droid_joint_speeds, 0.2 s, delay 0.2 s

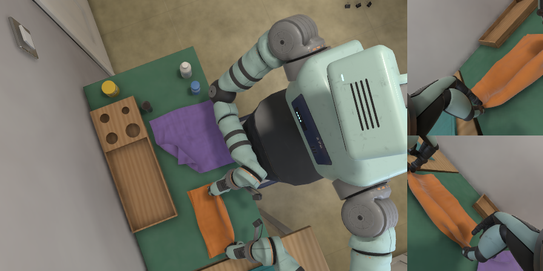R joints 43 6 -65 108 47 -133 125, 366 71 53, 5 0 -100, 100 1 5, 18, tips 13 18 104, 13 60 106, 6 37 63. L joints 50 80 -79 132 39 -70 109, 388 269 44, 0 0 -100, -100 -1 0, 0, tips 12 -29 104, 14 -41 105, 6 -38 53. Torso joints 280. Base. Camera 386 -3 1165, -4 -10 -99, -93 36 0

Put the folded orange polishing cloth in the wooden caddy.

[0.03, 0.05, -0.21, -0.21, -0.24, 0.40, -0.01, 0.77, 0.000, 0.000, 0.000, 0.000, 0.000, 0.000, 0.000, 0.000, 0.000, 0.00, 0.00, 0.00, 0.00, 0.00, 0.00, 0.00, 1.00, 0.000, 0.000, 0.000, 0.000, 0.000, 0.000, 0.000, 0.000, 0.000, 0.000, 0.000, 0.000, 0.00]
